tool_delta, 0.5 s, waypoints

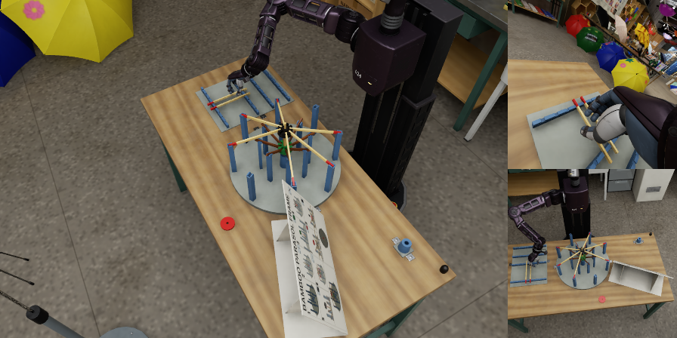R -148 1190 1264, -12 98 -15, -85 -3 53, 15, tips 13 25 105, 20 53 106, 5 53 105, -8 34 55, -18 33 50. Base. Camera 1310, -5 81 59, 100 6 0

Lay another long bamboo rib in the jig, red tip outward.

R436580565489508558501t500500500i500500500m500500500r500500500l500500500
